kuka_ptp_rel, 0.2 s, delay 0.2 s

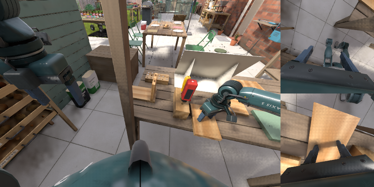R joints 70 71 -86 108 -102 76 22, 411 -348 30, 3 1 -100, -27 96 0, 59. L joints 131 60 -100 130 -58 97 -110, 298 217 294, -1 -1 -100, 0 -100 1, 89. Torso joints 349. Base. Head 0 44. Camera 110 2 501, 72 0 -69, 0 -100 0

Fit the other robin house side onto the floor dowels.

R: PTP_REL {A1 -0.10, A2 0.21, A3 0.03, A4 0.27, A5 -0.44, A6 -0.51, A7 0.06}
R: GRIP(59.7)
